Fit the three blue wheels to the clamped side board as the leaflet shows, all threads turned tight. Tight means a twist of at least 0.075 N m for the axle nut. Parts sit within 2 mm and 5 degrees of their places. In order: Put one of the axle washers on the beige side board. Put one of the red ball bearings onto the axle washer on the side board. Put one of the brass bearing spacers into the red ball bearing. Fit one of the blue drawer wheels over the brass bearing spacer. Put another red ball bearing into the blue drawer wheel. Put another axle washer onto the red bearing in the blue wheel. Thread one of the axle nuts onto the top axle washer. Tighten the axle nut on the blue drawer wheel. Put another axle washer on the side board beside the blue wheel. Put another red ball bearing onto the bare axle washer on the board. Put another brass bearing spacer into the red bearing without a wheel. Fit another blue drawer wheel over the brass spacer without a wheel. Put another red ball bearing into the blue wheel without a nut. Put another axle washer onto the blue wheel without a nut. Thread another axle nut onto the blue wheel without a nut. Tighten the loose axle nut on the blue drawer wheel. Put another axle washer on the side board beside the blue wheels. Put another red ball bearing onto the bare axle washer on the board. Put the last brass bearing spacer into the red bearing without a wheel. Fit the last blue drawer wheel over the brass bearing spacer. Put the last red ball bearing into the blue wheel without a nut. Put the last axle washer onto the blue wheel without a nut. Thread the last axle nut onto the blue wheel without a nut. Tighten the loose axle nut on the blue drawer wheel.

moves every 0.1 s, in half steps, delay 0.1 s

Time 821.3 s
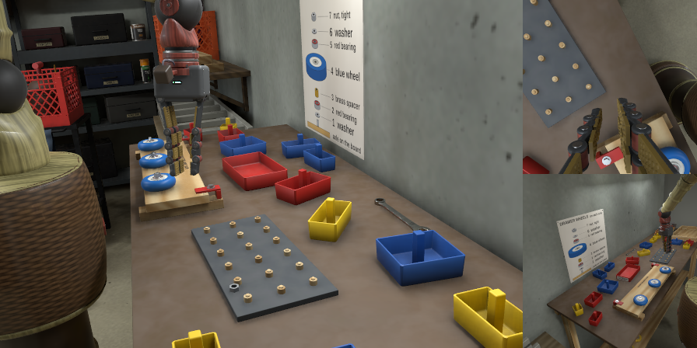C518 R457562463493599490402495517021e384427502

R540498398504492498500
R540496398504494498500
R538498399503494496500
R538498399503494496500
R538498399503494496500
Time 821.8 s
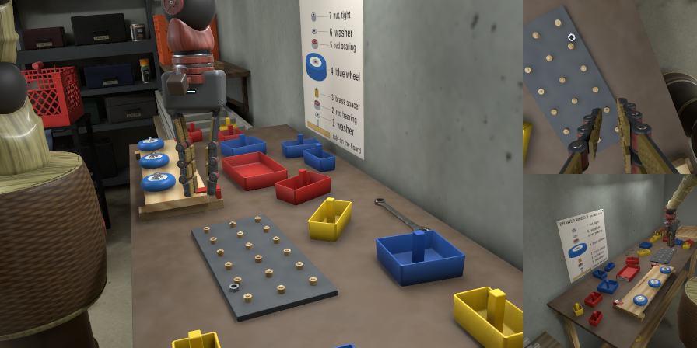C518 R467562436495600494401496510021e395434487

R538506399503494496500
R537516402503492496500
R533532411503492496500
R529548420503494496500
R518564446503494496500
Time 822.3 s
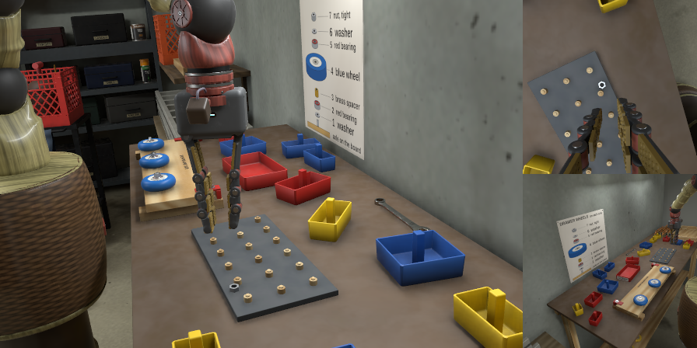C518 R477568410498600499400498504021e405446470

R511568471503494496500
R502554492
R498536501
R497516504499500498497
hold
